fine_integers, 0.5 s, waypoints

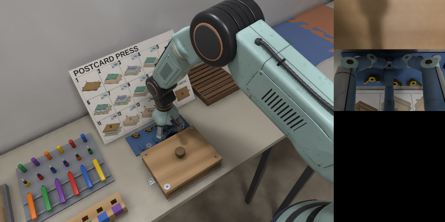R 543 146 793, -1 0 -100, 40 92 0, 14, tips 0 -14 132, 12 8 133, -14 8 132. Base. Camera 0 334 1559, 63 -22 -75, -42 -90 -8
54333,14614,79309,-6445,-30697,59,1376,0,-1431,13247,1221,751,13251,-1394,785,13164,0,0,0

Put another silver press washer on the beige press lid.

54341,14611,81583,-6445,-30698,59,0,0,-1265,13124,1018,569,13074,-1054,641,13030,9,0,0
